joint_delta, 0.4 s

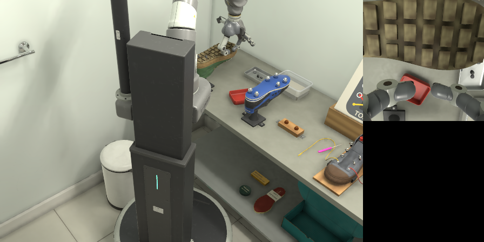R joints -17 35 -29 105 9 52 -10, 596 -58 200, 2 0 -100, 88 -47 2, 20, tips 0 -23 158, 30 125 157, 0 21 160, -30 125 157. Torso joints 811. Base. Camera -1080 -454 1176, 72 28 -64, 37 -93 1

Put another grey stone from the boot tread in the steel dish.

R377419484606473470616501t500500500i500500500m500500500r500500500 B500500500
